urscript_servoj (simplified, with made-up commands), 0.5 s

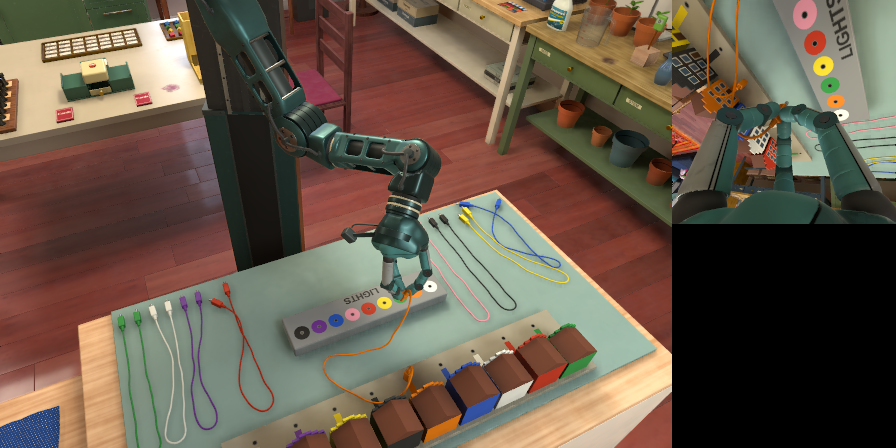R joints -56 29 76 -49 -91 -91, 449 365 988, 25 10 -96, -80 58 -15, 4, tips 0 -14 152, 3 2 150, -12 7 152. Torso joints 812. Base. Camera 1017 252 1708, -72 -1 -70, -2 100 0
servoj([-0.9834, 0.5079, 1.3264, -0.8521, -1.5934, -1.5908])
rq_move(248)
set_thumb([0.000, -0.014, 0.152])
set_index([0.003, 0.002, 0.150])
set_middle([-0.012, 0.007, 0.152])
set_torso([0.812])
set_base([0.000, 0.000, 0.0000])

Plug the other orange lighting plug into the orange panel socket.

servoj([-1.2671, 0.3557, 1.3066, -1.0747, -1.5722, -1.1274])
rq_move(255)
set_thumb([0.000, -0.009, 0.150])
set_index([0.002, 0.000, 0.149])
set_middle([-0.006, 0.002, 0.148])
set_base([0.000, 0.000, -0.0002])
